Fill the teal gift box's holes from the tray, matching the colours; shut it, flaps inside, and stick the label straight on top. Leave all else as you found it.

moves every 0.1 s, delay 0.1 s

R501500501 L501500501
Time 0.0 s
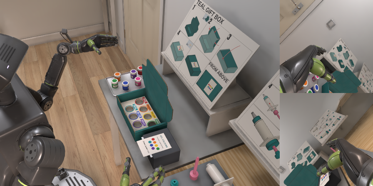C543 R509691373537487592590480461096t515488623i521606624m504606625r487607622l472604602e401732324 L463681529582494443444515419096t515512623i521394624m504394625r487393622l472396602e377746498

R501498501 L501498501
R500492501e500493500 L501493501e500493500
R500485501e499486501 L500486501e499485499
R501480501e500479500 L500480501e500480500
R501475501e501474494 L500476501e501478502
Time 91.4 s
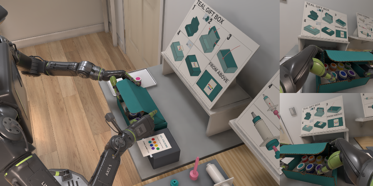C543 R508707438500556583590464524064t515493625i515600625m506544574r490540566l479539560e465685320 L490709479560555442420536452063t515507625i515401626m506456575r490460566l479461560e370704516

R495477493492493501500 L498501501500500500500i499495497
R493477493490497508500 Li499494497
R491478495489499513500 Li499493497
R491480496488499515500 L499500499i499493496m500501500
R491482497488499516500 Li499493496m500500499
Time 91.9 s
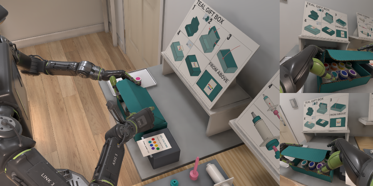C543 R504697435485569571593484534064t515493625i515600625m506544574r490540566l479539560e475662318 L490709480560555442420536452065t515507625i515397625m506456575r490460566l479461560e369704517

R491484499489499516500 Li500494497
R492487500489499516500 Li500494497
R492491500490499516500 Li500495497
R492495500492499515500 Li500495497
R493499500494499512500 Li500496497
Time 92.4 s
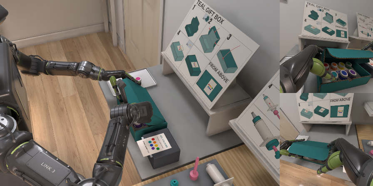C543 R500691434466574558592515536064t515493625i515601625m506544574r490540566l479539560e479651321 L490709480560555442420536452067t515507625i515394623m506456574r490460566l479461560e369704517

R494501499497500508500 Li500496497m500501500
R496501499499500504500i500497501 Li500501500
Ri500496501 Li500504502
Ri500495501 Li500504502m500500501
Ri500495501 Li500502501
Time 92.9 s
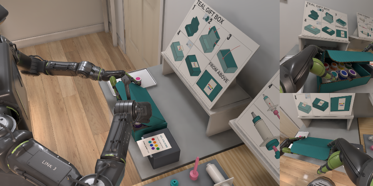C543 R498692434458573555590525535065t515493625i515602625m506544574r490540566l479539560e481650323 L490709480560555442420536451064t515507625i515398625m506457574r490460566l479461560e369704516

Ri500495501
hold
Ri499496501 L499499500
Lm500499500
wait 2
R499500501499501500500t500511500i500486501 L495491512t500489500i500511500
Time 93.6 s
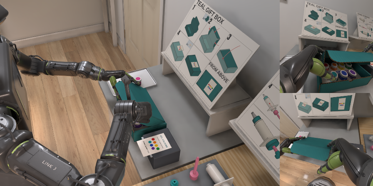C543 R498692434458572555590525535064t515493625i515600625m506544574r490540566l479539560e481650323 L490709480560555442420536452064t515507625i515400625m506456574r490460566l479461560e369704517

R500501502498502499500i500487500 L490484524500500501500
R501501503498503500500t500509499i500489500 L488481536500500504500t500491499i500510499
R501500503499503501500t500508499i500491499e503497505 L492482541500499507500t500492499i500510499
R502499502500503501500t500504500i500495500e502497503 L509485535500498510500t500496500i500505500
R502500501500502501500t500505500i500495500e502499502 L528488522500498512500t500495500i500505500e534475515
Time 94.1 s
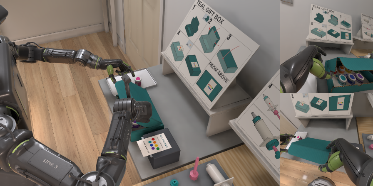C543 R499692435461574555592526530043t515507624i515586625m506544574r490540566l479539560e482649325 L486702496556560443418529450042t515493624i515416625m506456574r490460566l479461560e367687531

R502501500500502500500t500501500i500498500 L541491506500498512500t500499500
R501502500500503499500t500512499i500488499m500500498r500500499l500500499 L548495495500498511500t500489499i501512499m500500499r500500499l500500499
R499504499500503497500t501527496i502473496m500500497r500500497l500500497 L550498490500498510500t500497500i500501500m500501500r500500501l501500500
R497505499500502495500t503538491i504462490m500500497l501500497 L549498488500498510500t500488499i501511499m500500499r500500499l500500499
R496505499500502494500t499493501i499509501m500500502r500500501l500500501 L548500485501498510500t500503500i500495500m500500501r500500501l500500501
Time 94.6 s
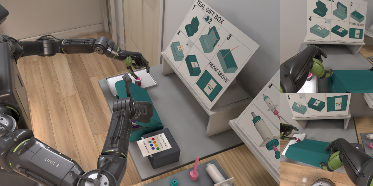C543 R500694436465575557594524526015t516525623i516566624m506544572r490540564l478539558e482650326 L510699498544569443415511448031t515485624i515423625m506457574r490460566l479461559e398684527

R496506499501503494500t498478502i497526503m500500502l500500502 L547503482501498510500t500503500i500495500
R497506499501502495500t496470503i496531504 L540511475500499507500
R497503499501500497500t498480500i499509500m500500501 L531519467
R496502499500500497500t498489500i500499500 L521525463e523508472
R496501500500500497500t499495500 L514528463e516510474
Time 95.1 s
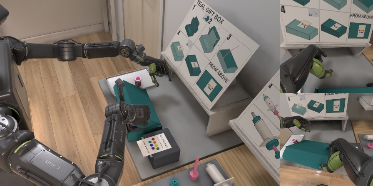C543 R499697435473576559596516524045t515504624i515584625m506544574r490540566l478539559e481652325 L532706485535574443415500447035t515487624i515419625m506456575r490460567l478461560e420683512

Rt499500500 L508531469e510513477
R499501501500500499500t500503500i501495500 L503532477
R503506502499500496500t501512500i501489499m500500498r500500498l501500499 L496524487
R507511504498499492500t501509501i501493500m500500497 L492511493
R509514506498499489500t500509501r500500498l500500498 L493503498
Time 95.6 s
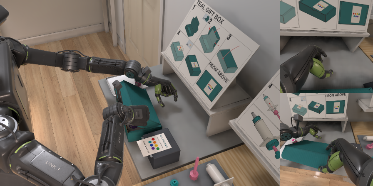C543 R500699435478578558597510524040t516505624i516576625m506544573r490540565l479539559e481654326 L535720472536574444415500447035t515487624i515419625m506456575r490460567l478461560e421689504

R510515506499500488500t500511500i500496500 L497500500
R510514506500501488500m500500499r500500499
R509513505500501489500e501512506
R507512504499501490500t501509500r500500499e501511506
R505511503498501491500m500500499l501501499e501510507
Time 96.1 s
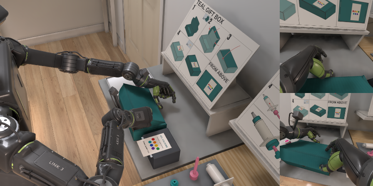C543 R505705438493581558596491525037t514507624i516574625m506544571r490540563l478539557e482660328 L534721471536574444416500446034t515486624i515419625m506456575r490460567l478461560e421690505

R503508502499501495500m500500498r500501498 Lt499503500
Ri499499500m500500497l501501498 Lt499504500
Rr500501497l500500498 Lt499505500
Rt502508500i499501500m500500497l500500498
R502502502t502505500m500500499 Lt499506500
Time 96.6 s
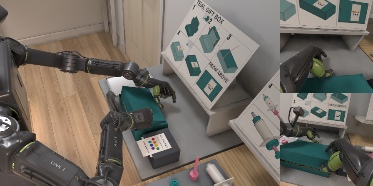C543 R506707438500582557595483524037t513506624i516572625m506544568r490541560l479540554e482662329 L534720471536574444416500446033t516485624i515419625m506456575r490460567l478461560e421689504

R504502503499503502500t501502500m500500501r500500501l500500501
R506502504498505503500t500499500i501500500 Lt498506500
R503505504499504499500t500500501i500502500 Lt498506500
R499507503499502495500t501502501 Lt498506500
R497507501497502497500i500501500 Lt498506500
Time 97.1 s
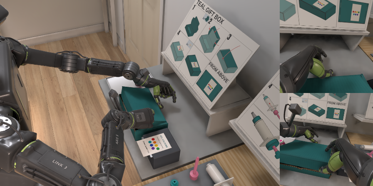C543 R507710439503583555596483521046t512498624i516575625m506544568r490541561l478540555e483664332 L534720471536574444416500446034t515487624i515419625m506456575r490460567l478461560e421689505

R497505501496502501500t503508501i499497500m500500505r500499505l501499504 Lt498506500
R495505500494501504500t503511501i499493500m500500504r500499503l501499503
R493506499493501507500m500500502l500500501 Lt498506500
R493508499492500509500i499491499r500500499
R493509499492499510500t502508500i499488498m500500498r500500498
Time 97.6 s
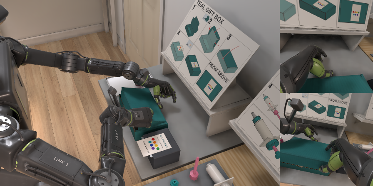C543 R506709439499588547597490521043t514504625i517580626m506544572r490540564l478540557e485661335 L534720471536574444416500446036t515488625i515419625m506456575r490460567l478461560e421689505

R494511500493498512500t501508500i499486498l500500499e506489510 Lt498505499
R496512501493498514500t501508500i499483498m500500498r500501498l501500499e506489510
R497513501494498517500t501509500i500482498l501500498
R498514502495498518500t501510501i500481498m500500498
R500515503495498518500t501512500r499500498
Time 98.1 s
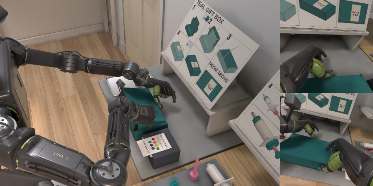C543 R507708439484590541597507523042t514505624i516580625m506544570r490541562l479540556e486655338 L534720471536574444416500446035t515488624i515419625m506456575r490460567l478461560e421689505

R501515505496497515500t501514500i500481498m500500498l500501499
R500516505497496507500t502518500i500482498l500501498
R498516505499496498500t503521500m500500498r500501499
R496517504500498493500t503525500i502485497r500501499
R494518503501499491500t502528500i502485497m500501498r500501498
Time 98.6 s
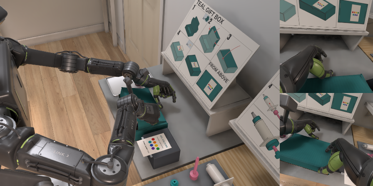C543 R509708440481590539596508527046t515496624i515570624m506544566r490542559l479541554e487654339 L534720471536574444416500446035t515488624i515419625m506456575r490460567l478461560e421689505

R494519503502499489500t501529500r500501498l500500499
R495519502502500487500t500525501i501489498m500501498r500501498l500501498
R496521502503501486500t499521501i501491499m500500498r500501498e496519499
R497523502503500487500t498518501i501494499e495521499
R499515503503500492500t500514501i501498500l500500499
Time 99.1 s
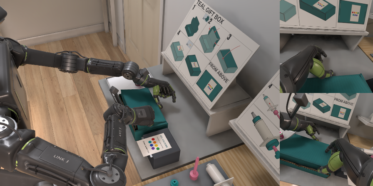C543 R508712441503590544595484528044t515497624i515567624m506545564r490543557l478542552e485660337 L534720471536574444416500446036t515488624i515419625m506456575r490460567l478461560e421689505

Rt501511501i500501501
Rt501509501i500503501m500500501l501500501
Rt501507501i500504501m500500502r500499502l501499502 Lt498504500
R500508503499501500500t501506501i500505501m500499503r500499503l501499503
R498506501498501504500t501505501i499505501m500499504r500498504l500499503
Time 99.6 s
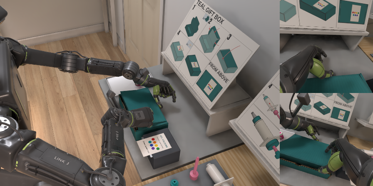C543 R508712441505589546594480528044t514498624i516570625m506544565r490542558l479541552e485663336 L534720471536574444416500446036t515488624i515419625m506456575r490460567l478461560e421689505

R495504500497501509500m500499504r500499503l500499503
R495500499497502511500t501508501i499500500m500500504r500499503l500499503
R493497497497501512500t501512501i500493499m500500502l501500501
R490498495497501512500t501518500i501485497m500501499r500500499l501500499 Lt497501500
R489500495497500512500t501521499i502479495m500500497r500500497l501501498
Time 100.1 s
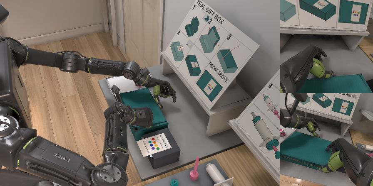C543 R504712439489591541596500527033t515509625i516571625m506544570r490541562l479540556e486659337 L534720472536574443416500446038t515490624i515419625m506456575r490460567l478461560e421689505

R492501497496500513500t501513499i501495499l500500498 Lt497500500
R497501499497500512500t500494499i499522502m500498504r500499504l500499505e503491504
R499500500498500508500t500489500i498531503r500499504 Lt498500500
Ri498530501m500501506
Ri498520499r500500502 Lt498499499
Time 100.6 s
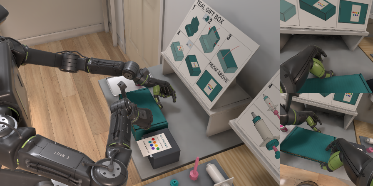C543 R502712438474589537595517527035t515512624i516582625m506542572r490540564l479539559e487655338 L534720471536574443416500446037t515489625i515419625m506456575r490460567l478461560e421689505

Rm500501502r500500502
R499499500i499506499 L499499500500500500500
Ri499502499
Ri499498500
Ri499496500
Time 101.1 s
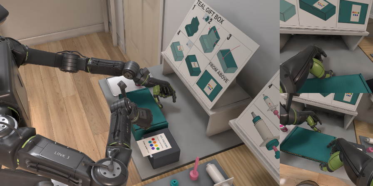C543 R502712438474589537595517527044t515510624i515594624m506543574r490540566l479539560e487655338 L534720471536574443416500446036t514488624i515419625m506456575r490460567l478461560e421689505

Ri499494501 Lt499500501
Ri499493501
Ri500493501
Ri500493500
Ri501494500
R499500501i501495500
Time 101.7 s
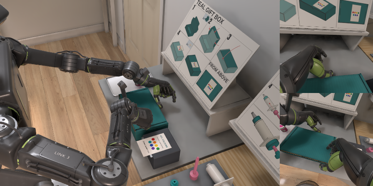C543 R502712438474589537595517526039t515510624i514585625m506543574r490540566l479539560e487655338 L534720471536574443416500446036t514488625i515419625m506456575r490460567l478461560e421689505

Lt500499500
R499500501501500500500i500499500
Lt500499499
hold
Ri500501500
Ri500502500 Lt500501500
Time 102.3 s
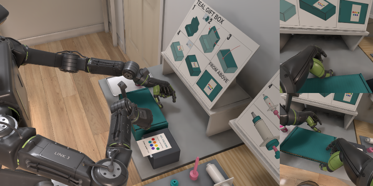C543 R502713439474589537595517527037t515510624i515581625m506543574r490540566l479539560e486656338 L534720471536574443416500446034t515486624i515419625m506456575r490460567l478461560e421689505

R502499502500499498500
R508498505501498494500 Lt500502500
R511497506502498491500
R508499504502500490500
R504501503503500489500
R501501502503500489500 L499499500
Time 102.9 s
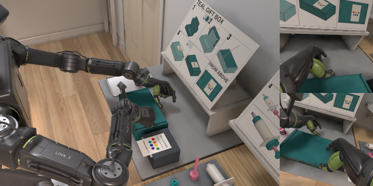C543 R506713441485591539596503529038t515510624i515583625m506543574r490540566l479539560e486658339 L534720471536574443416500446035t515487624i515419625m506456575r490460567l478461560e421689505

R501502501503500488500 Lt500502501
R501505501504500486500
R499505501504500488500t499500500
R499503500
R499503500501501498500t499502500
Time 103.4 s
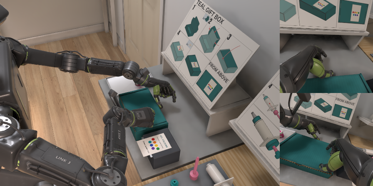C543 R508714442504589546594481528039t516509624i515583625m506543574r490540566l479539560e484664337 L534720471536574443416500446036t515489625i515419625m506456575r490460567l478461560e421689505

Lt500500499
Rt498502500
R499496500500500497500t499511500i500489500e501497501 Lt500491500i500511501
R499482499500501493500t499512500i500488500e502492500 Lt500488500i500512500
R497472496500502488500t500507500i500494500 Li500512500
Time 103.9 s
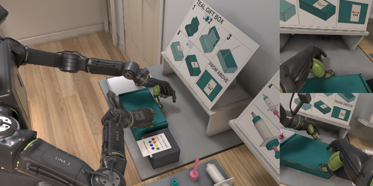C543 R508712441508588546593477528031t515514624i515578625m506543574r490540566l479539560e485663337 L534720471536574443416500446029t515484624i515424626m506456575r490460567l478461560e421689505

R494473490501502485500t501509499i501491499m500500499r500501499l500500499 Lt500490500i500511500
R494480486501502482500t500500501i500498500m500501500r500501500 L498492501500501500500t500491500i500504500
R495487484501503481500t500502500 L500480501500503500500t500497500i500505500
R495491483501503482500t500511498i501488497m500500499r500500499 L500469503500504500500t500496500i500503500
R495493482501502482500t500501500i500501500m500500501r500500501 L498464506500506500500t500493498i501510498m500500499r500500499l501500499
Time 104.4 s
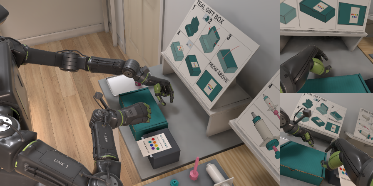C543 R507701435536580547583449523021t515521624i515571625m506544574r490541565l478539559e482665331 L534715472534574442414500449011t515471625i515435626m506456575r490460567l478461560e422686507

R494494482501502482500e491508488 L493467511500506503500t500497500i500502500
R493496481501503482500m500500501l500500501e492508489 L487475516499506510500
R493497482501503481500e491511490 L481483520498506515500i499496501
R492499482501502481500e490511491 L477488523498505517500
R490500479501502482500e489509489 L477489522498505515500
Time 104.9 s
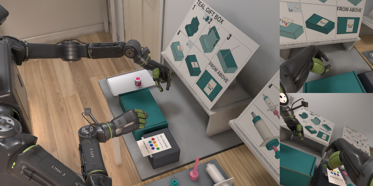C543 R505698424564562546562423517020t515522624i515571625m506544575r490541566l478539560e476670325 L527701479516577438410485458006t515468624i515438625m506456574r490460566l479461559e423675514

R486502472501503482500e486509485 L480492518498504512500
R481505467502503481500e484509483 L487495512499503508500
R477509465502502481500 L494497505500502504500
R480516468501502483500
R487526475500502487500
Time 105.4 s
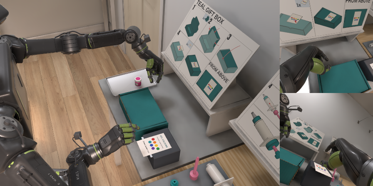C543 R497700407582535544533406513020t515522624i515572625m506544574r490541566l478539560e468676316 L519699486500577436412469464006t515468625i515438625m506456574r490460566l479461559e423671516

R496529484500501492500 L499499500
R507524495500500496500
R512515502
R507506502
hold
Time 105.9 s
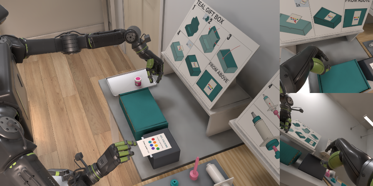C543 R499712402586526544523403512020t515522624i515572625m506544574r490541566l478539560e467680318 L520699486500577436412469464006t515468625i515438625m506456574r490460566l479461559e423671516

hold
hold
hold
R499499501e503499503
R498499502 L499499501
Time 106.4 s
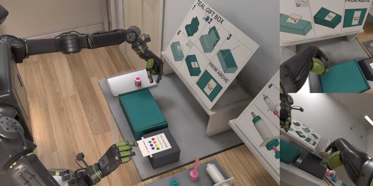C543 R499712402586526544523403512020t515522624i515572625m506544574r490541566l478539560e467680318 L519699486500577436412469464006t515468625i515438625m506456574r490460566l479461559e423671516

hold
hold
L499499500
hold
R503499501t500506500i500496500
R510499503
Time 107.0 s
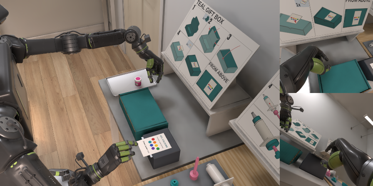C543 R499712402586526544523403512019t515523625i515571625m506544574r490541566l478539560e468680319 L520699486500577436412469464006t515468625i515438625m506456574r490460566l479461559e423671516

R514499505t500506500i500496500
R515499506501500500500t500505500i500496500
R511499504t500504500i500496500
R505499502t500504500i500496500
Rt500504500i500496500
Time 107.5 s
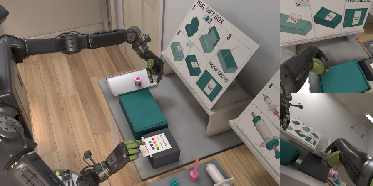C543 R506712405586526544523403511008t515531625i516565625m506543574r490541566l478539560e469680320 L520699486500577436412469464006t515468625i515438625m506456574r490460566l479461559e423671516

Rt500504500i500496500
Rt500505500i500495500
Rt500505500i500495500
Rt499505500i500495500
Rt500505500i501495500
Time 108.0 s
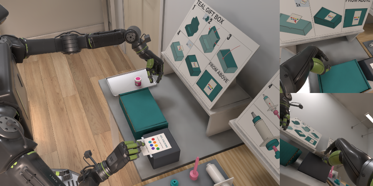C543 R506712405586526544523403511000t515538625i516558626m506543574r490541566l478539560e469680320 L520699486500577436412469464006t515468625i515438625m506456574r490460566l479461559e423671516

Rt500505500i501495500
Ri501495500
R499494500t501507498i501494498l501500499
R501485501t503523490i504478489m500500497r500500497l501500498
R503476502t505538478i507466478l501500497
